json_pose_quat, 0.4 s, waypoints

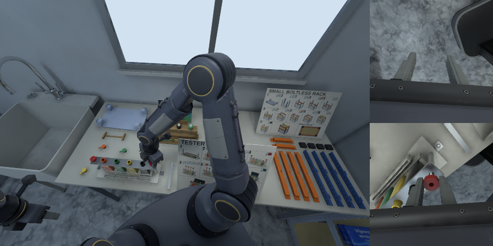R 347 -1 146, -6 15 -99, -94 -34 0, 26. L 298 402 183, 0 0 -100, -50 -86 0, 52. Base. Head -25 52. Camera 40 -30 799, 56 -26 -79, -42 -91 0
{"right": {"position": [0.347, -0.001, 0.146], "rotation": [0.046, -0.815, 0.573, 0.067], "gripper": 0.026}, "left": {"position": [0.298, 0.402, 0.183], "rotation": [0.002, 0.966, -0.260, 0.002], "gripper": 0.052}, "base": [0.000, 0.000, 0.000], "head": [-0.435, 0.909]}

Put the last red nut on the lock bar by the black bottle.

{"right": {"position": [0.347, -0.001, 0.136], "gripper": 0.016}, "left": {"rotation": [0.001, 0.966, -0.260, 0.002]}, "head": [-0.433, 0.909]}
